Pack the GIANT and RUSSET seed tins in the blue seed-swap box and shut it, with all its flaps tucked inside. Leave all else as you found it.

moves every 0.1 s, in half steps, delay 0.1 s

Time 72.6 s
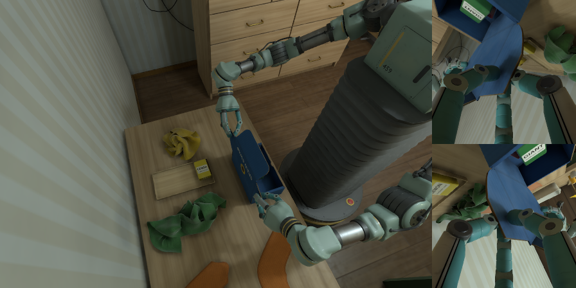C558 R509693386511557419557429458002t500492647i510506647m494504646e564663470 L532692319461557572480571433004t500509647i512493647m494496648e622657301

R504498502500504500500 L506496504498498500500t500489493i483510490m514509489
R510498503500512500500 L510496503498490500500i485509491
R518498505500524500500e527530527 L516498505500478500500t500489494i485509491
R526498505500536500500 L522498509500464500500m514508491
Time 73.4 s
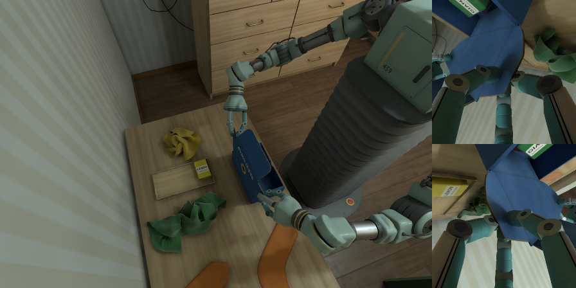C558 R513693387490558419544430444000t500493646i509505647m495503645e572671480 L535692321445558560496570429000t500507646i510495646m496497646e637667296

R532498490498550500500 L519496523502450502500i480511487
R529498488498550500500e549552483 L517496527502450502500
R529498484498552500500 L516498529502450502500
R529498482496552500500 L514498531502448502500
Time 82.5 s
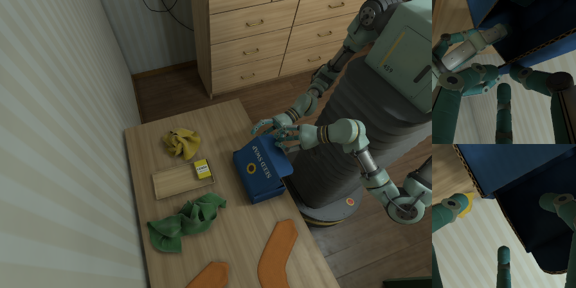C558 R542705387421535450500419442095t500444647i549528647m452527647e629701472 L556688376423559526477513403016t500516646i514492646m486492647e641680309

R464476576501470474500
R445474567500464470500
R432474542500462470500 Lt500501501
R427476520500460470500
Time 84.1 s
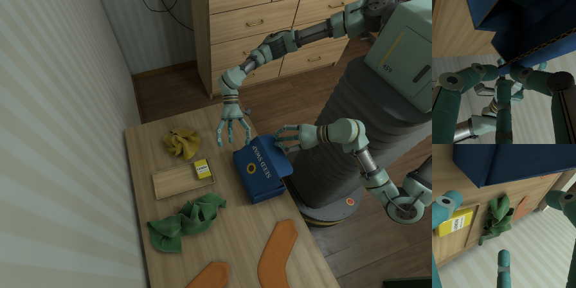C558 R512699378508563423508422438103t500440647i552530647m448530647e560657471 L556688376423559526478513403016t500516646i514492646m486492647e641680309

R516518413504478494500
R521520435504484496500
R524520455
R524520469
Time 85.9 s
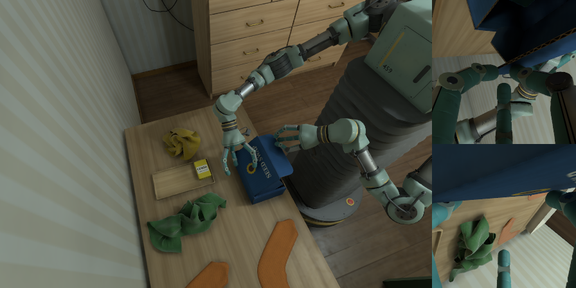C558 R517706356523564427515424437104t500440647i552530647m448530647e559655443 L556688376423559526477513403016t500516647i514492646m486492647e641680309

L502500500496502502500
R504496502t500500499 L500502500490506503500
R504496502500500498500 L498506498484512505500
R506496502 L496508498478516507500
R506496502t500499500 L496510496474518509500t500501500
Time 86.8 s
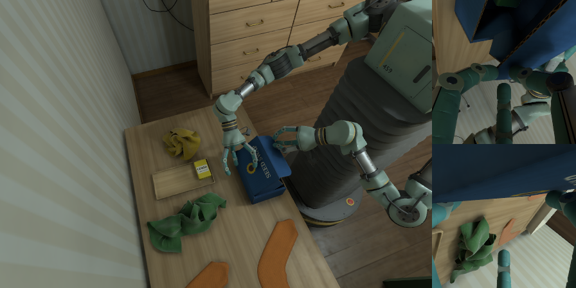C558 R518706356524564427514424437104t500439646i552530647m448530647e559655443 L554691375423558524464490407016t500515646i514492646m486492647e639677306

R506496502500500498500 L498508498474520507500i500501501
L500510500474520509500t500502501
Rt500500501 L498510498474520509500
R504496500 L498510500474520509500
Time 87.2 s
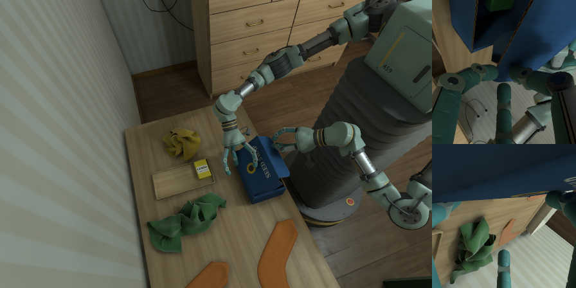C558 R518706357524564427513424437104t500439646i552530647m448530647e559655443 L554693375423559525454475415016t500516646i514492647m486492647e638674304

Rt500501501 L498510500476518507500
R506496500500500500500t500501500 L498516500t500502502
R506496500498500502500 L496524498494504500500
R506496500498498502500 L494526498502498498500
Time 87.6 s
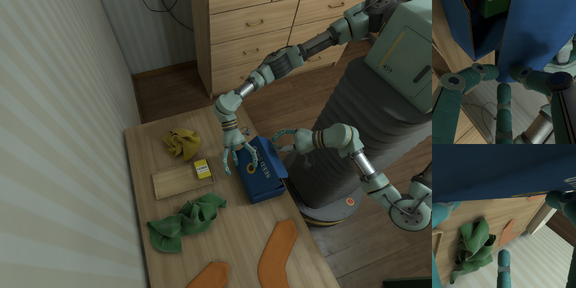C558 R518706357524565428514424437104t500439647i552530647m448530647e558655443 L553695374423558524448463423016t500516647i514492647m486492647e637672302

R506496500498498502500 L494524500506496498500i500500499
R506496500t500501500 L496516500506496498500
hold
hold
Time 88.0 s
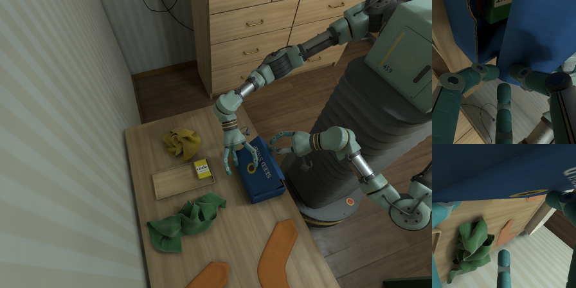C558 R518706357525564427516423438104t500439647i552530647m448530647e559655443 L553699374423559524449465422016t500516647i514493646m486492647e638673303

hold
L502500502
hold
R506498502500500502500t500502500 L502502502504498500500t500502500
R508496502498498506500 L500506500508496498500
R510496503497492510500 L498514500514490495500t500502500
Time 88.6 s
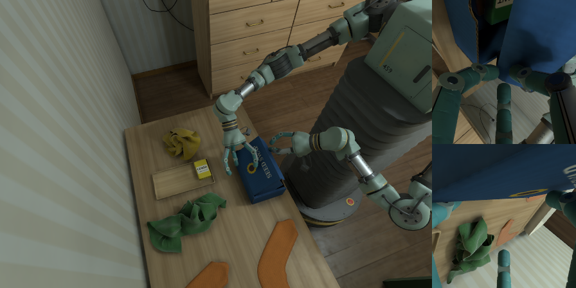C558 R518706357524564427516423438104t500440647i552530647m448530647e559655443 L552699374423559524449465421016t500516647i514492646m486492647e638674303

R512496505495488516500 L496522498520486493500
R516496505493484518500t500501500 L496528498524482493500
R516498507493482520500 L498528498526480493500t500504502
R516498507493482520500 L498526500526480493500
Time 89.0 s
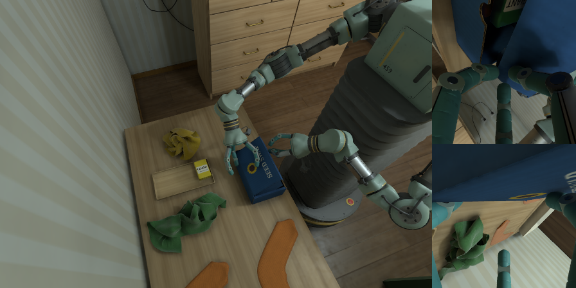C558 R520706357524564427525424441103t500441647i551531647m448530647e559657446 L552703374423559525453474415015t500515645i514492646m486492647e640676304

R516500507495482520500i503498499 L500522500526480491500
R516500509493482522500 L500518500524482493500t500506503
R516502509493480522500t500499500i505497499 L502514500520486493500
R517504511493480524500i507497500 L504512500514490495500t500507503
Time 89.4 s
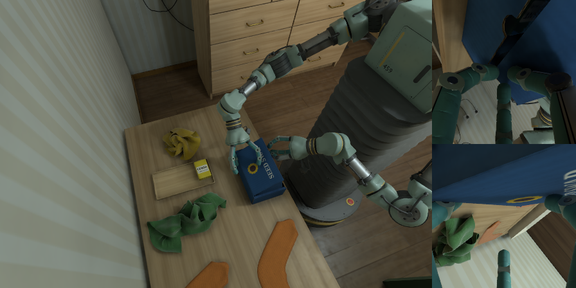C558 R522706358524564427540425447101t500441647i548532647m448530647e560659448 L552707374423559525462489408014t500514645i514492646m486492647e643680307

R517506511493478524500i508497500 L504508500510492497500t500507503
R517508513493480522500 L504504500506494498500t500507503
R515508511495482520500i511497500 L504500500506494500500t500507503
R513506509497488514500i513498500 L502498500
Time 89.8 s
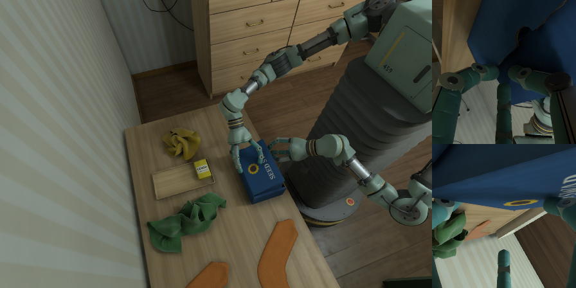C558 R524706359524564427555429456101t500440647i545532646m448530647e561661451 L553709374423559525466496406015t500515646i514492646m486492647e645682308

Lt500507502
Ri515498499
Ri516497499
Ri517497499
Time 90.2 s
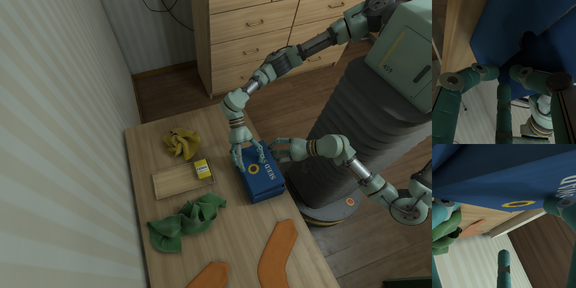C558 R525706359524563426560431460101t500440647i545532647m448530647e562662452 L553710375423559525467497406016t500516647i514492646m486492647e646683309

Ri518497499
R504506504502496504500i519497498
R506506504500494506500i520497498
R508508500499490510500i520496498 L502492498
R510510497497484516500i520495498 L514486495
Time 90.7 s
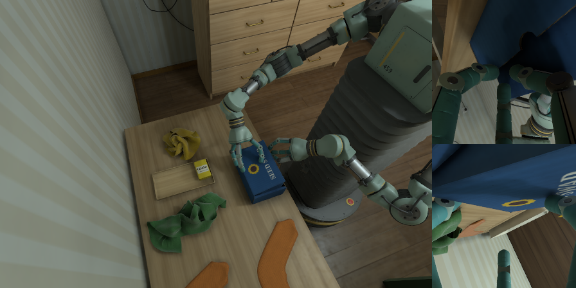C558 R525706359524563427561431460102t500440647i548532647m448530647e561662452 L553710375423559525467497406016t500516646i514492646m486492647e646683309

R512514495495480522500i520495498e501502490 L529478488
R514514495495478526500i519495497 L546466470500504502500
R512512495495480524500 L558458453500510500500
R508506496495484520500i508495498 L555460437500520500500t500498500
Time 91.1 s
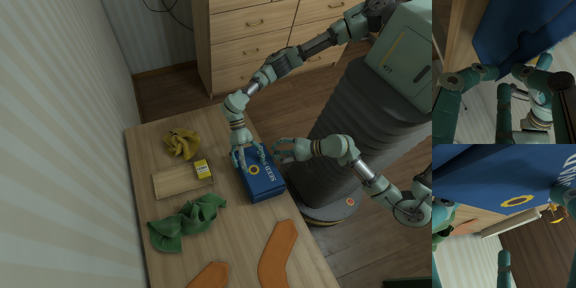C558 R526708358525564427570436468109t500440647i562529646m448530647e562662451 L557707373423559525467497406019t500520648i514492646m486492647e649683306

R508504498495488516500i502497500 L542464428500526500500t500495498
R506506500497492512500i499497500 L528472430500526500500
R504510500498494508500i496498501 L519478441500524500500t500497499
R502514500i494497501 L514484455500520500500
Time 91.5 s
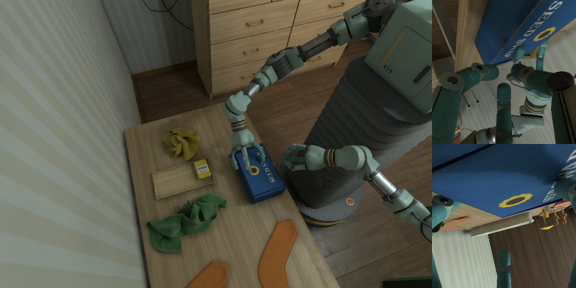C558 R527708358525564427578443476111t500440647i565529645m448530647e562663451 L565702362427559534456497410017t500517647i514492646m486492647e656671290

R502516500i494493501 L508488464500514500500
R502516498i493493502 L505492474502510500500
R504514498i492492502 L503492480502506500500
Ri493491502
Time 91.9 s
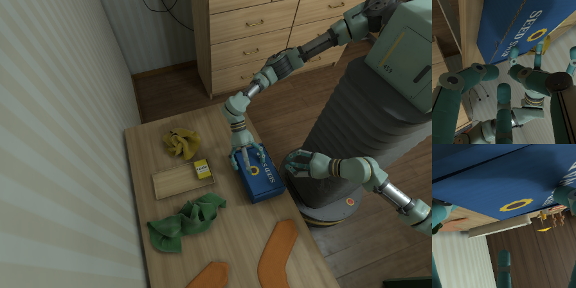C558 R527709358526564428579443477108t500440647i559533645m448530647e562663449 L567700355430559541447497415016t500516647i514492646m486492647e658662282

Ri494490502 L502496496500502500500
Ri495489502
Ri496489502
Ri497488502
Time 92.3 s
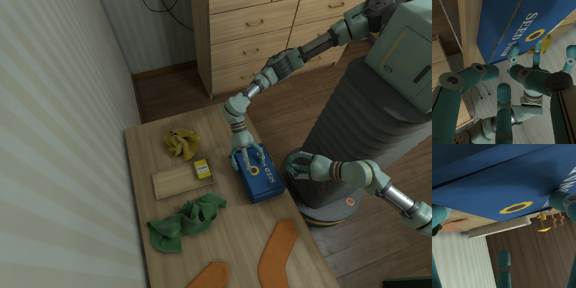C558 R527710358526564428579443477105t500440647i552533646m448530647e563663449 L567699354431558543446497416016t500516647i514492646m486492647e659660281

L500498500
R500500500i500488501 L500498498t500508500i507495500m493496500
R496490502i502489501 L502496492500502500500t500517500i515491500m486492500
R490472509i502489500 L505494482500504500500t500522500i521488501m480488500
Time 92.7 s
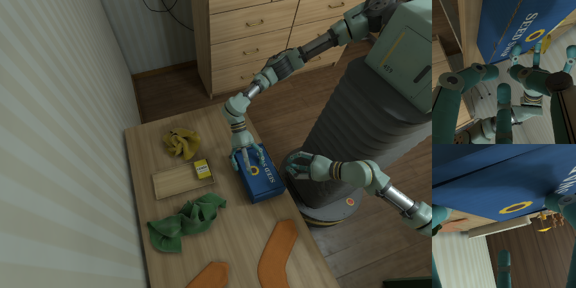C558 R528710358526564428579443477102t500440647i549531647m448530647e563663449 L567699354431558543446497416018t500518647i515492646m485491647e659660281

R485450517498502504500i502490500 L506492470498508500500t500522500i520489501m480489500
R482434531496504502500i502494500 L508492460498512498500i513492500
R485426551496508500500i501505500 L508490454496514494500
R488428575496512500500i501508499 L507488448494514492500
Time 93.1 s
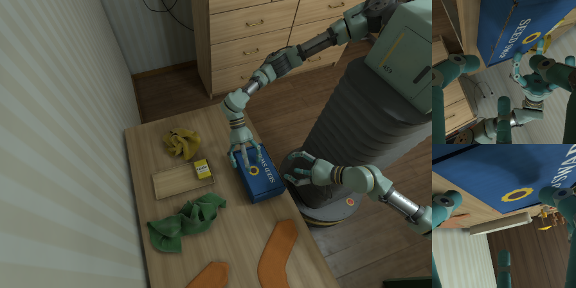C558 R525704360524564427580444477101t500440647i551521647m448530647e561661453 L567699349433559545443497418068t500543647i536479647m464479647e660655277

R491432595494518498500i500508499 L507486444491516488500m499499500
R492434609492520498500 L505486440489516489500
R492436617492522498500 L505486438489516487500
R494442606492520498500 L505486446491514488500
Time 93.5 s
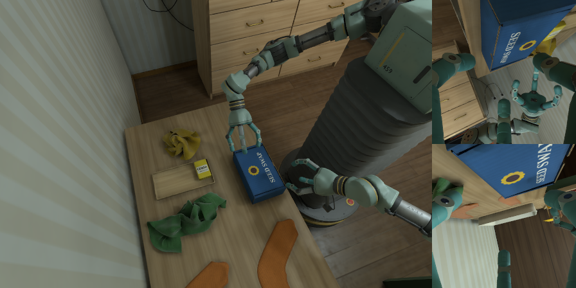C558 R523693373518562424577443471103t500440647i551529647m448530647e561659470 L568697340440564548435497424074t500545647i539477647m461478647e659643272

R496452586494516498500 L504488456491512490500
R499468556496510498500 L505492472494510494500
R500480530
L504498494
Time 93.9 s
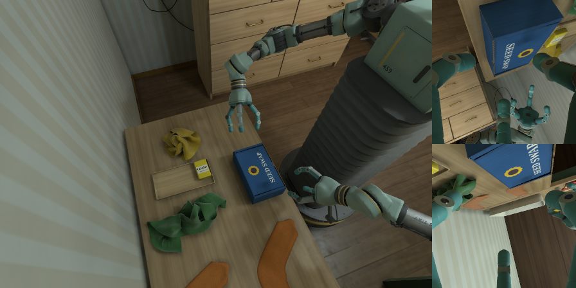C558 R521685389510559420573441466103t500440647i552529647m448530647e564657486 L569696332448570549430497429074t500545647i539477647m461478647e658634269

hold
hold
hold
hold
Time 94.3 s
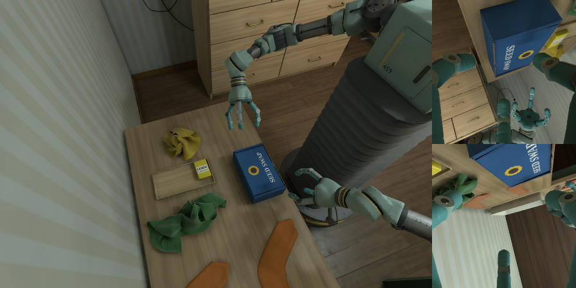C558 R521684390510559420573441465103t500440647i552529647m448530647e565656488 L569696331449571549429497430074t500545647i539477647m461478647e658633269

hold
R502498500
hold
hold
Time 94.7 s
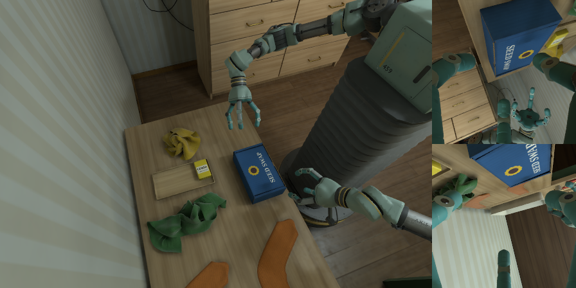C558 R521684390510559420573441465103t500440647i552529647m448530647e565656488 L569696331449571549429497430074t500545647i539477647m461478647e658633269

hold
hold
hold
hold
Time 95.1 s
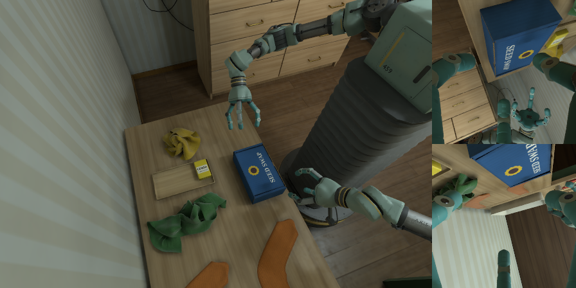C558 R521684390510559420573441465103t500440647i552529647m448530647e565656488 L569696331449571549429497430074t500545647i539477647m461478647e658633269

done
